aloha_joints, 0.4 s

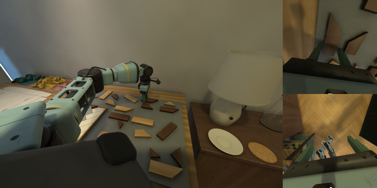R joints 147 96 -93 139 -73 108 -100, 286 -401 148, 1 -1 -100, -57 -82 0, 110. L joints 120 66 -95 70 92 -87 -46, 540 554 32, 0 0 -100, -77 -64 0, 53. Torso joints 384. Base. Head 55 32. Camera 174 74 449, 49 69 -53, 82 -57 0
[2.094, 1.150, -1.655, 1.216, 1.599, -1.513, -0.806, 0.48, 2.570, 1.683, -1.630, 2.430, -1.280, 1.892, -1.738, 1.00, 0.384, 0.000, 0.000, 0.000, 0.961, 0.559]

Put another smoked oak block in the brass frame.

[2.092, 1.149, -1.654, 1.216, 1.598, -1.510, -0.807, 0.12, 2.570, 1.683, -1.630, 2.430, -1.280, 1.892, -1.738, 1.00, 0.384, 0.000, 0.000, 0.000, 0.959, 0.559]
